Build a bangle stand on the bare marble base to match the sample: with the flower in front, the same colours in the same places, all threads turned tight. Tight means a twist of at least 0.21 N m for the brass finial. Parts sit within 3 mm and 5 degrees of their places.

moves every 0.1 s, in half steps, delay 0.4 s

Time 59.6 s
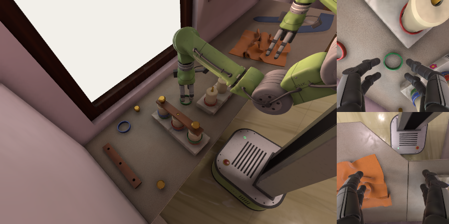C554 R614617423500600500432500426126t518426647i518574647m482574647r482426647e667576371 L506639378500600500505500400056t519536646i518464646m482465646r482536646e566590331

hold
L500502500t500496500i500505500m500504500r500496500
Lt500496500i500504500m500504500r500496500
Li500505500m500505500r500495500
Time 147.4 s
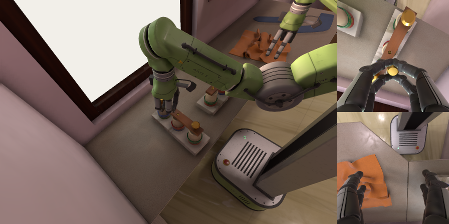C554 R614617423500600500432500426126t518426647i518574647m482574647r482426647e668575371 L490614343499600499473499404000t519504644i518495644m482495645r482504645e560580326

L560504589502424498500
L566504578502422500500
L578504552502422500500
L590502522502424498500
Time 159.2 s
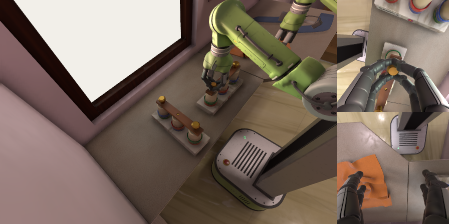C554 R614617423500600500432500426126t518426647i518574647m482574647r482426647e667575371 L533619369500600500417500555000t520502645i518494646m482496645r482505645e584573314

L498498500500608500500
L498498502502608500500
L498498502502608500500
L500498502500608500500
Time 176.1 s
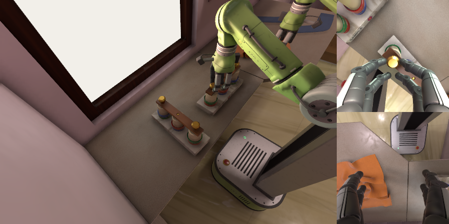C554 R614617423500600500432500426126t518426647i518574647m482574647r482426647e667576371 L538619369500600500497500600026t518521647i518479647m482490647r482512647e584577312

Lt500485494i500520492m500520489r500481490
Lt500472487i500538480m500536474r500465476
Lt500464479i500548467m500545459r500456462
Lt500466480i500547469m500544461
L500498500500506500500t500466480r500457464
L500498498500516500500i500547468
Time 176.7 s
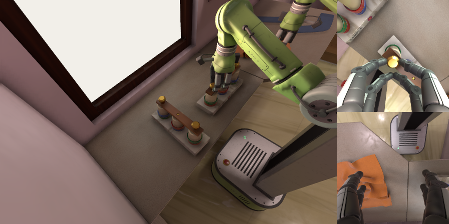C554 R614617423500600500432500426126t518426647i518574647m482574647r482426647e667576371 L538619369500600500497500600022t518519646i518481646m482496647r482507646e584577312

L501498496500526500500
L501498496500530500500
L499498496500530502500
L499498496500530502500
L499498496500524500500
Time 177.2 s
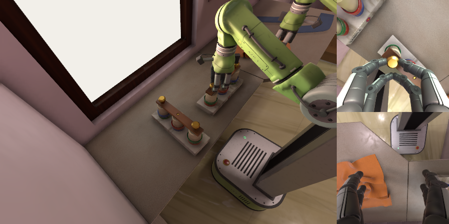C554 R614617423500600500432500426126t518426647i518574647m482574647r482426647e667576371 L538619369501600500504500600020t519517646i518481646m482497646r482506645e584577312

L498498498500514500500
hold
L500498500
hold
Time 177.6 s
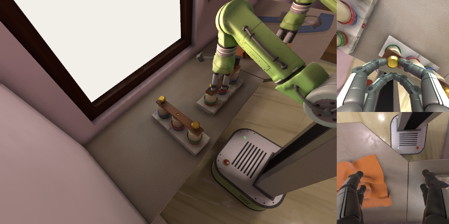C554 R614617423500600500432500426126t518426647i518574647m482574647r482426647e667576371 L538619368500600500524500597020t519517646i518481646m482497646r482506645e585575311

L498498500500508500500
L498498498500520500500
L498498498500522500500
hold
hold
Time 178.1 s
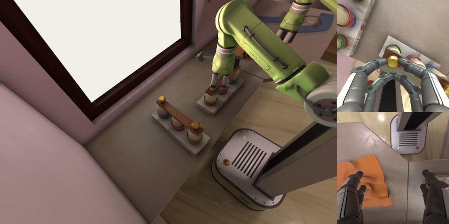C554 R614617423500600500432500426126t518426647i518574647m482574647r482426647e667576371 L538619368501600500527500596020t519517646i518481646m482497646r482506645e585575311

hold
L498498500500514502500
L496498497500524502500
L498498498500520500500i501547468
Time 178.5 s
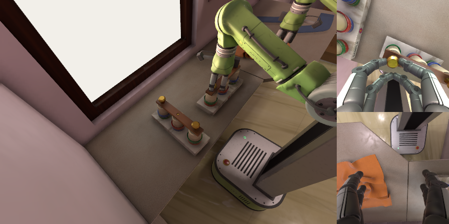C554 R614617423500600500432500426126t518426647i518574647m482574647r482426647e667576371 L538619368501600500536500593020t519517646i518481646m482497646r482506645e585574311

Li501547468
Li501547469
Li502547469
Li502547468
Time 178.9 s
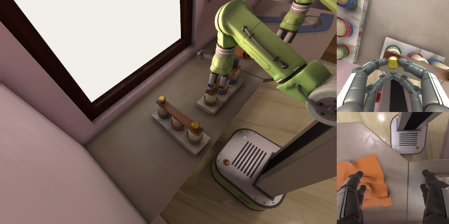C554 R614617423500600500432500426126t518426647i518574647m482574647r482426647e667576371 L537619367500600499545500590020t519517646i518481646m482497646r482506645e585574311

Li502547468
Lt499482492i501527488m500526484r500475485
Lt500499500i500501500m500501500r500499500
Lt500501500i500499500m500499500r500501500
Lt500501500i500499500m500499500r500501500
Lt500502499i500499499m500499499r500501499
Lt500502499i500499499m500498499r500502499
Lt499509500i500492500m500488500r500512500
Lt499509501i500491501m500482501r500516501
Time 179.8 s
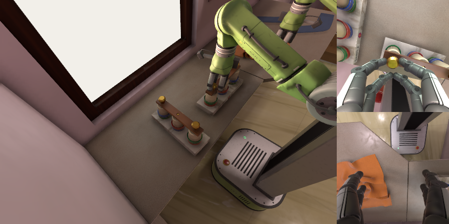C554 R614617423500600500432500426126t518426647i518574647m482574647r482426647e667576371 L537619367500600499546500589024t520520646i518479646m482494647r482508646e586573311

L500500500t499506501i500493501m500483501
Lt500500501i500499500
L500484500t500497500i500503500r500504500
L500456500t500497500i500504500
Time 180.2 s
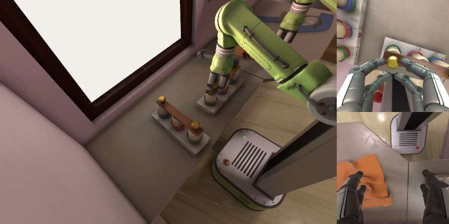C554 R614617423500600500432500426126t518426647i518574647m482574647r482426647e667576371 L537619367500600499546500589034t519525646i518475646m482489646r482513646e586573311

L503436517e485478513
L508434542e468484528
L510452573e455490544
L514476596
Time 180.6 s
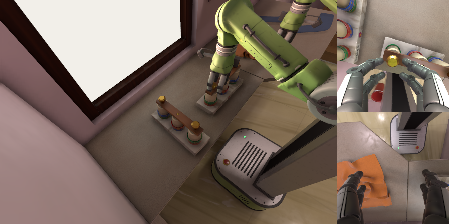C554 R614617423500600500432500426126t518426647i518574647m482574647r482426647e667576371 L537617367500600499546500589039t519527647i518472647m482475647r482525647e586573311

L516494607
L517498609
L524498605
L536498599
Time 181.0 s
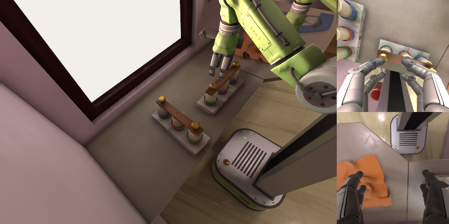C554 R614617423500600500432500427126t518426647i518574647m482574647r482426647e667575371 L539605378500600499546501589035t519526647i518474647m482475647r482525646e580569316

Re500502500 L557500572e496500544
L583500533e511504504
L591500483e521510463
L577500438e524510427
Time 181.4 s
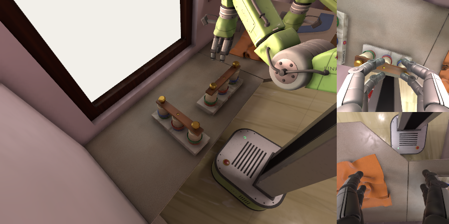C554 R614617423500600500432500426126t518426647i518574647m482574647r482426647e667575371 L543605400500600498547502589035t519526647i518474647m482475647r482525646e571568332

L562498412502500498500e520506406
L556500403e516504399
L554502402e509500400
L553504404
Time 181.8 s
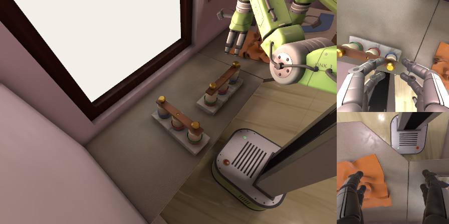C554 R614618423500600500432500426126t518426647i518574647m482574647r482426647e667576371 L559605404500600499546501589035t519526647i518475647m482475647r482525646e572569335

L544514421
L531532447
L516536472
L506522489
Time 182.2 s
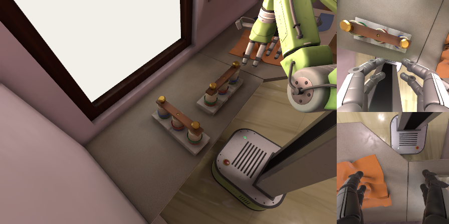C554 R614617423500600500432500426126t518426647i518574647m482574647r482426647e667576371 L571604384500600501546499589035t519526647i518475647m482475647r482525646e576570315

L501506496
hold
hold
hold
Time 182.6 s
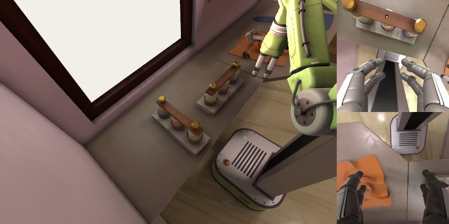C554 R614617423500600500432500426126t518426647i518574647m482574647r482426647e667576371 L576610374500600500546500589035t519526647i518475647m482475647r482525646e574574303

hold
hold
hold
hold
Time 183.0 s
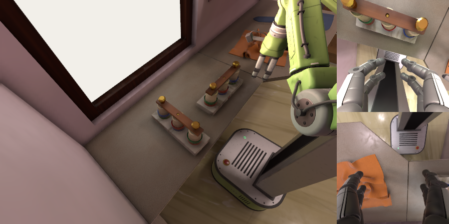C554 R614617423500600500432500426126t518426647i518574647m482574647r482426647e667576371 L577610374500600500546500589035t519526647i518475647m482475647r482525646e574574302

hold
hold
hold
hold
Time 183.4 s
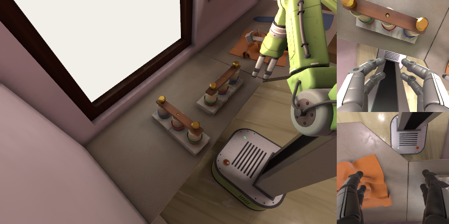C554 R614617423500600500432500426126t518426647i518574647m482574647r482426647e667576371 L577610374500600500546500589035t519526647i518475647m482475647r482525646e574574302

hold
hold
hold
hold
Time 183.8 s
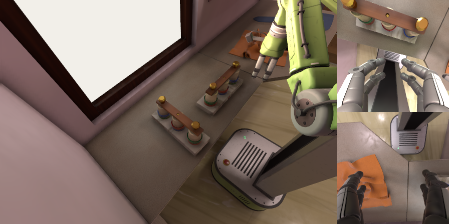C554 R614617423500600500432500426126t518426647i518574647m482574647r482426647e667576371 L577610374500600500546500589035t519526647i518475647m482475647r482525646e574574302

done
